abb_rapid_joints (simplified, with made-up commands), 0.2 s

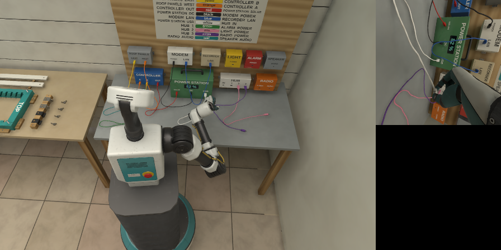R joints -4 32 125 -1 -72 -29, 440 -424 968, 26 -74 -63, 90 42 -12, 1, tips 14 36 125, 16 58 126, 7 45 63, -10 43 57, -22 42 52. Torso joints 372. Base. Camera -587 -154 2168, 60 -6 -80, -8 -100 1
MoveAbsJ [-3.6,31.7,124.6,-1.2,-72.1,-29.2], v10, fine, tool0;
g_MoveTo 1.1;
Set_thumb [14.4,35.5,124.7];
Set_index [16.2,58.5,126.5];
Set_middle [6.6,44.7,62.9];
Set_ring [-9.9,43.3,56.7];
Set_little [-22.1,41.8,51.6];
Set_torso [372.5];
Set_base [0.0,0.0,0.0];

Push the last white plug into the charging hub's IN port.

MoveAbsJ [-3.5,31.4,124.8,-1.4,-72.3,-29.4], v400, fine, tool0;
g_MoveTo 0.0;
Set_thumb [16.1,46.1,121.9];
Set_index [17.6,48.1,123.2];
Set_middle [6.5,44.7,63.4];
Set_ring [-10.5,43.1,56.3];
Set_little [-21.2,41.1,50.9];
Set_base [28.3,-49.7,-3.0];
